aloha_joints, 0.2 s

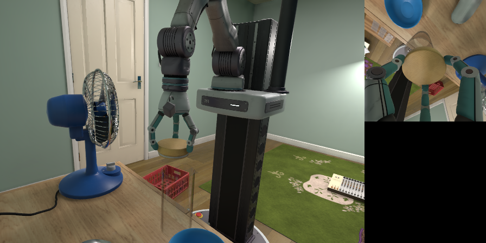R joints -13 44 104 32 95, 428 86 235, 0 0 -100, 14 -99 0, 73, tips 0 -46 123, 37 21 123, -36 21 123. Torso joints 634. Camera 764 416 402, -72 -65 -23, -68 73 4
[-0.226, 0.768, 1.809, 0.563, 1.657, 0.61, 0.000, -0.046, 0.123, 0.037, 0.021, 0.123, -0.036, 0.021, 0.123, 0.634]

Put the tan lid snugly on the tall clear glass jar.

[-0.267, 0.796, 1.795, 0.550, 1.657, 0.49, 0.000, -0.016, 0.116, -0.001, -0.001, 0.107, 0.000, 0.000, 0.108, 0.634]
